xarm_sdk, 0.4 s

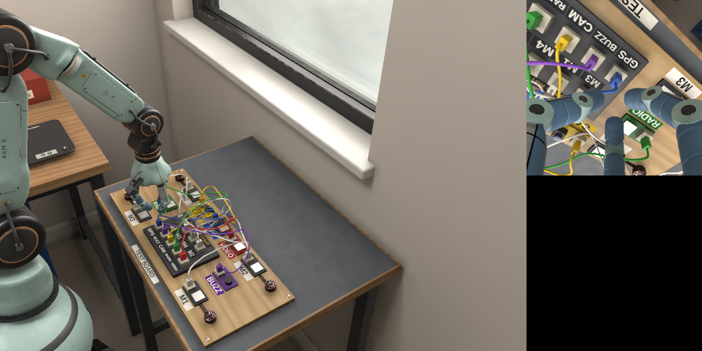R 303 -52 108, 0 0 -100, 21 98 0, 21, tips 0 -19 146, 16 9 146, -16 9 147. Base. Camera -310 -828 934, 64 46 -61, 59 -81 0
arm.set_servo_cartesian([302.7, -51.9, 108.2, -180.0, 0.2, 167.6])
arm.set_gripper_position(128)
arm.move_thumb(0.0, -18.7, 146.5)
arm.move_index(16.2, 9.4, 146.4)
arm.move_middle(-16.0, 9.4, 146.7)
base.move(0.0, 0.0, 0.0)

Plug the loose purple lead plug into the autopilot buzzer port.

arm.set_servo_cartesian([307.6, -68.5, 152.8, -180.1, -0.3, 155.5])
arm.set_gripper_position(131)
arm.move_thumb(0.0, -18.9, 146.5)
arm.move_index(16.9, 9.6, 146.2)
arm.move_middle(-16.5, 9.7, 146.5)
